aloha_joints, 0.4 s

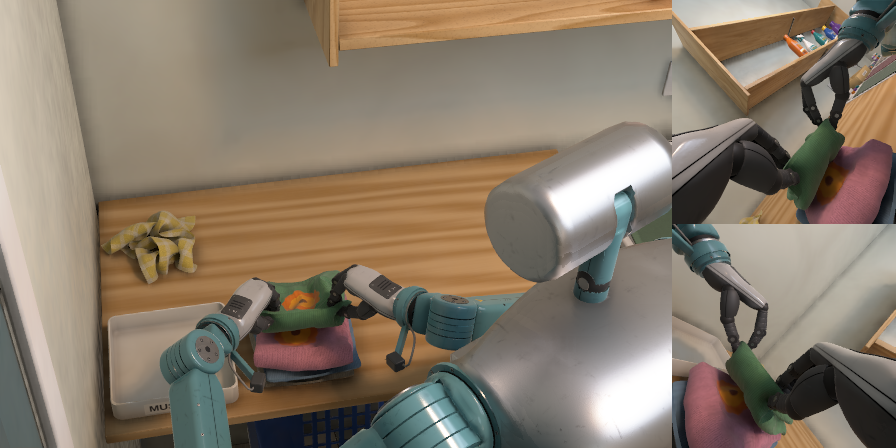R joints 42 10 -72 117 -29 -83 63, 473 49 140, 60 12 -79, 77 15 61, 2, tips 17 37 125, 22 54 127, 7 53 128. L joints 28 40 -20 102 95 -47 -48, 519 152 141, 32 -53 -79, -40 68 -62, 2, tips 16 -37 125, 20 -54 126, 8 -54 127. Torso joints 330. Base. Camera -421 715 1234, 62 -45 -64, -59 -81 1
[0.485, 0.692, -0.345, 1.787, 1.653, -0.824, -0.846, 0.02, 0.016, -0.037, 0.125, 0.020, -0.054, 0.126, 0.008, -0.054, 0.127, 0.734, 0.178, -1.256, 2.034, -0.511, -1.450, 1.106, 0.02, 0.017, 0.037, 0.125, 0.022, 0.054, 0.127, 0.007, 0.053, 0.128, 0.330, 0.000, 0.000, 0.000]

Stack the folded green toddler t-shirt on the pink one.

[0.410, 0.704, -0.314, 1.798, 1.695, -0.821, -0.922, 0.00, 0.019, -0.073, 0.107, 0.020, -0.033, 0.115, 0.005, -0.039, 0.119, 0.692, 0.175, -1.295, 2.023, -0.568, -1.434, 1.134, 0.00, 0.019, 0.072, 0.107, 0.018, 0.029, 0.114, 0.005, 0.038, 0.119, 0.329, 0.000, 0.000, 0.000]
